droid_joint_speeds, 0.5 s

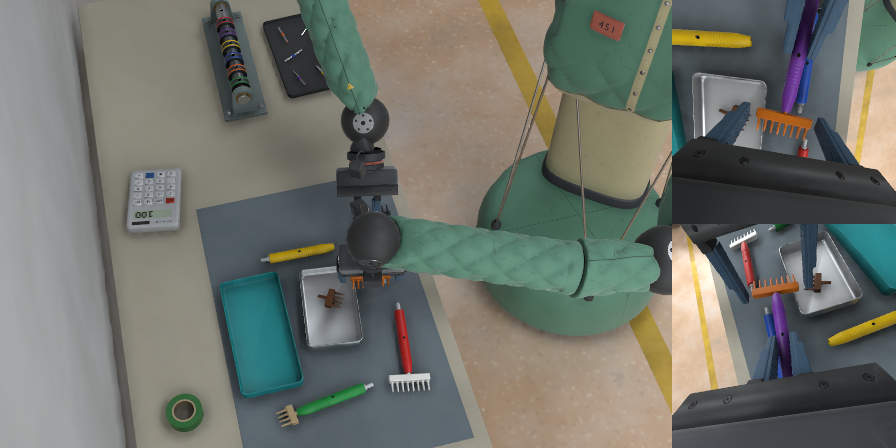R joints -35 132 14 128 36 -18 -97, 713 -301 53, 61 32 -72, 47 -88 0, 17. L joints 79 0 -72 70 -92 100 -83, 794 -259 52, -23 -12 -97, -46 89 0, 88. Torso joints 556. Camera 1620 117 1555, -49 -26 -83, -44 90 -2

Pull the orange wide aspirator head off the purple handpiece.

[0.00, 0.00, 0.00, 0.00, 0.00, 0.00, 0.00, 1.00, 0.00, 0.00, -0.01, 0.00, -0.01, 0.00, 0.00, 0.44, 0.000]
